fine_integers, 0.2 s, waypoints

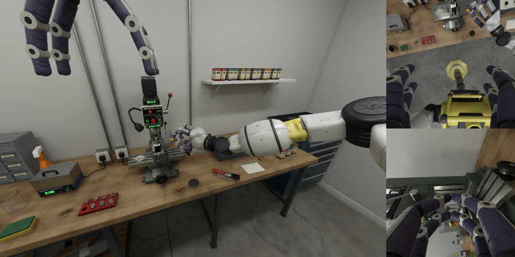R 936 5 286, 72 68 -15, -12 -10 -99, 0, tips 30 -9 234, 29 13 234, -29 11 235, -29 -11 234. L 544 173 694, 0 0 -100, 0 -100 0, 202, tips 29 117 235, 29 -117 235, -29 -117 235, -29 117 235. Camera 162 -10 683, 91 -10 -41, -11 -99 0
93552,524,28562,-16147,7043,-5875,0,2958,-939,23405,2948,1329,23408,-2948,1092,23451,-2948,-1131,23408,54419,17291,69390,-31414,-3,39,20170,2948,11683,23455,2948,-11671,23457,-2948,-11675,23455,-2948,11684,23451

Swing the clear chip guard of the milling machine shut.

91758,3315,28525,-16120,7753,-6435,0,2958,-783,23331,2948,1017,23282,-2948,790,23250,-2948,-787,23262,54432,17333,69386,-31418,-1,8,20170,2948,11682,23455,2948,-11671,23457,-2948,-11675,23455,-2948,11684,23451
